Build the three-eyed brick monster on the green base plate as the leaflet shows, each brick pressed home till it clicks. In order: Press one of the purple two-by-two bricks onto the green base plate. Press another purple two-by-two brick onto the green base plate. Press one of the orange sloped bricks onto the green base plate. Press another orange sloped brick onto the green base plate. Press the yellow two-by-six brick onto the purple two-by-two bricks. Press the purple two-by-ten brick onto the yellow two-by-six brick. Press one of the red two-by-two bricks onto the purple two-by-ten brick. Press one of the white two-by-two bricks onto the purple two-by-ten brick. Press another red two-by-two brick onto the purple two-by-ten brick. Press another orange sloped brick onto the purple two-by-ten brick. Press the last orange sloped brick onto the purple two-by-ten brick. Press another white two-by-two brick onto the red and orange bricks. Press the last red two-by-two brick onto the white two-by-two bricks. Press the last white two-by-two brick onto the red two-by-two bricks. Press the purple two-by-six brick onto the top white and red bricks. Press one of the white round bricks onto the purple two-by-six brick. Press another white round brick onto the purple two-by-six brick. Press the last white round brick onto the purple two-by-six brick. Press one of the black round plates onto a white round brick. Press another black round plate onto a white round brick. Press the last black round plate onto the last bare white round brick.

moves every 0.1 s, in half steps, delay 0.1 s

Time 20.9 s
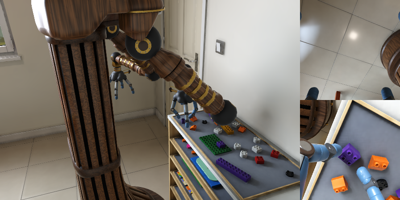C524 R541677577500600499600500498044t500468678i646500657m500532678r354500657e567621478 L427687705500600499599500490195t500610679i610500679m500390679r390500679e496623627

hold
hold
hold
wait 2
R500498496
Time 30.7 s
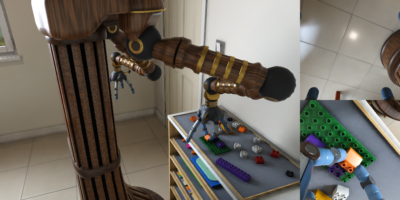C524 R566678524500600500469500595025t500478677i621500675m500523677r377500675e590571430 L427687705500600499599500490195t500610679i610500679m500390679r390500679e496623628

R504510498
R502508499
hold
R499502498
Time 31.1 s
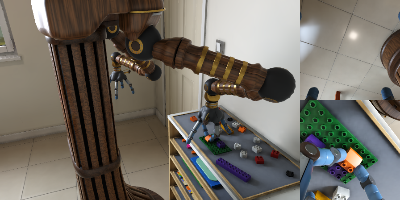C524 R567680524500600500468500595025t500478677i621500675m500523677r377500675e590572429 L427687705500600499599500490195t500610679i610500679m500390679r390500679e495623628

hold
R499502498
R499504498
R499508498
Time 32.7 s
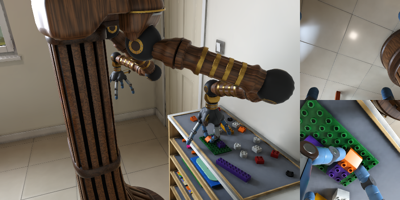C524 R567681524500600500468500595030t500475676i621500675m500525677r377500675e590573430 L427687705500600499599500490195t500610679i610500679m500390679r390500679e496623628

R498454505500492500500t500496500
R492454530500470500500t500497501i510500494m500503501r490500494
R487468559500448500500t500497501i514500491m500503501r490500493e533460579
R484484573500438500500t500497502i514500490m500503502r484500489
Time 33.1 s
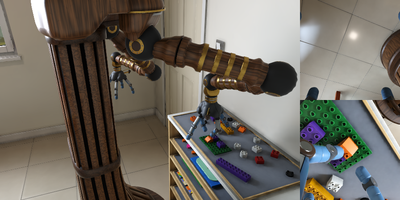C524 R565673531500600500448500585038t500471677i631500670m500529677r371500671e594565438 L427686704500600500599500490195t500610679i610500679m500390679r390500679e495623628

R487496574500438500500i511500492r489500492
R486502572500438500500t500498501m500502501
R485502570500436500500i505500496r495500496
R485502568502436499500i505500496m500501500r495500495e509482588
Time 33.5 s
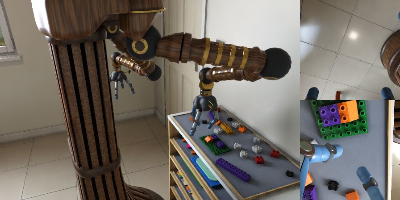C524 R563673546500600500417500555043t500469678i640500663m500531679r361500664e598562454 L427687705500600499599500490195t500610679i610500679m500390679r390500679e496623628

R485502568502438499500i505500495r495500495e504482588
R485504570500438500500r495500496e500486588
R487504569502436499500i504500496e496488583
R487502569503436501500i503500497
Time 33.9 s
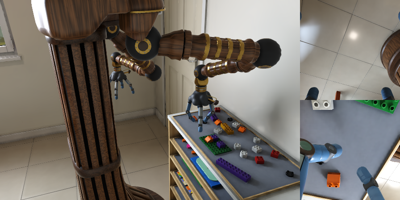C524 R560674562500600499400500509044t500468678i641500662m500532679r360500663e599558474 L427687705500600499599500490195t500610679i610500679m500390679r390500679e496624628

R486502567502438499500i503500497r495500496
R486504566502442499500r496500496
R487506559500448500500i503500497r497500497
R491510543502460499500i506500495
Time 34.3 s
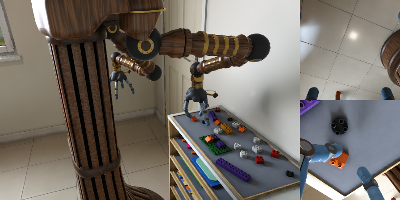C524 R557675579500600499409500459044t500468678i640500663m500532679r355500658e596557495 L427687705500600499599500490195t500610679i610500679m500390679r390500679e496624628

R493512527502472499500e491502533
R497508512
hold
R498500496503500501500
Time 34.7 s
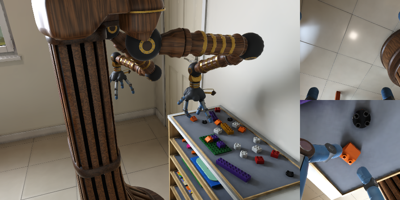C524 R556677583500600499415500447044t500468678i645500658m500532679r354500657e594557500 L427687705500600499599500490195t500610679i610500679m500390679r390500679e496624628

hold
R499498498500500500500
R499498498
R499502498t500502500m500497500
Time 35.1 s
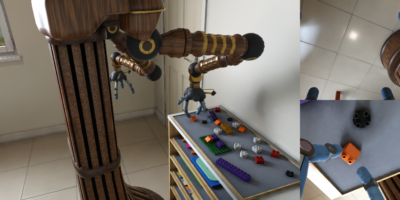C524 R556677583500600500415500447044t500468678i646500658m500532679r354500657e594557499 L427687705500600499599500490195t500610679i610500679m500390679r390500679e496624628

R501518497t500508500m500492500
R501534497t500504500m500497499
R499526498t500507497i498500501m500488495r503500503
R497508499t500501500i500500499m500498500r500500501
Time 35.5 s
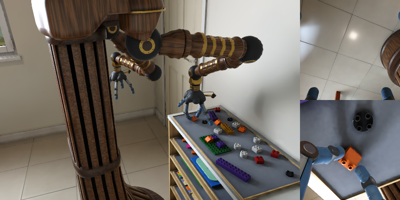C524 R556682583500600500415499447032t500474678i645500658m500526678r354500657e593561500 L427687705500600499599500490195t500610679i610500679m500390679r390500679e496624628

Rt500503501i501500499m500498501
R499498498t500504498i501500500m500494497
Rt500515491i496500504m500478486r504500503
R500494496502502499500t500523484i493500506m500465475r507500506
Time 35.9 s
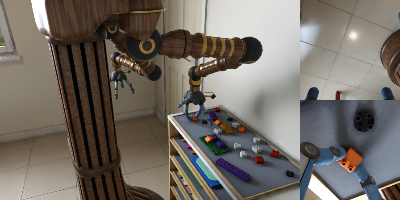C524 R556683583500600500415500447027t500476677i645500658m500523677r356500660e593561500 L427687705500600499599500490195t500610679i610500679m500390679r390500679e496624628

R502480484502510499500t500524485i490500508r509500507
R506466469500520500500i492500506m500467478r507500505
R511468440500538500500i494500504r506500504e517478446
R514476415500556500500r508500505
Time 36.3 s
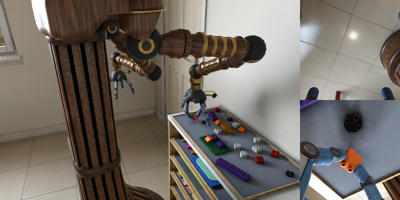C524 R557678578500600500409500458025t500477677i631500670m500522676r366500668e595559496 L427687705500600499599500490195t500610679i610500679m500390679r390500679e496624628

R518482404500564500500i500500499r508500505
R518482404498566501500i502500498r508500505
R516484405498566501500r507500504e508502400
R516488405498564501500e502502398
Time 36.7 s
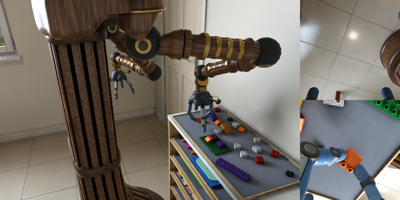C524 R561673558500600500400500506025t500477677i624500674m500522676r375500673e599558475 L427687705500600499599500490195t500610679i610500679m500390679r390500679e496623628

R518488404498564501500e496502394
R516490405500566500500r503500501e490502395
R517492402500564500500
R517494402498564501500
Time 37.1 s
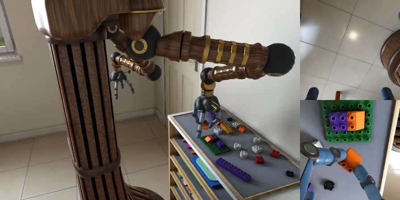C524 R565671537501600501416500554025t500477677i623500675m500522676r380500675e598558450 L427687705500600499599500490195t500610679i610500679m500390679r390500679e495623628

R518498404498566501500i506500496r504500501
R517502407498564501500
R516510414500558500500
R513520426500550500500e461516423
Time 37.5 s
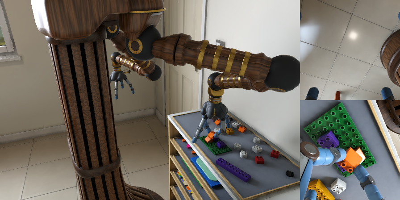C524 R570671516500600500452500588025t500477677i624500674m500522676r384500677e591561425 L427687705500600499599500490195t500610679i610500679m500390679r390500679e495623628

R506532456498528501500
R501536487498508501500
R500524500
hold
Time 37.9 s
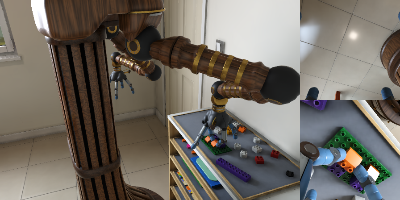C524 R571678508499600500469500595025t500477677i624500674m500522676r384500677e585565414 L427687705500600499599500490195t500610679i610500679m500390679r390500679e495624628

hold
hold
hold
R499500498
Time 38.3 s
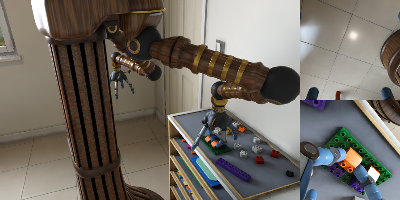C524 R571678508500600500468500595025t500477677i624500674m500522676r384500677e585566414 L427687705500600499599500490195t500610679i610500679m500390679r390500679e496624628

R500504500499500498500
R503508503497500499500
R503508503497498499500
R502506499497498499500
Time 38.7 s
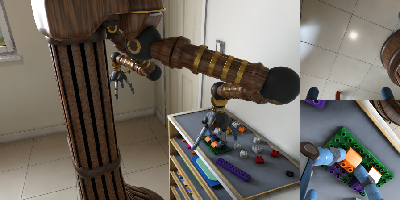C524 R572680509500600499468501595025t500477677i624500674m500522676r384500677e586566416 L427687705500600499599500490195t500610679i610500679m500390679r390500679e496624628

R499504498
hold
R497500499t500524485m500468479
R499502498
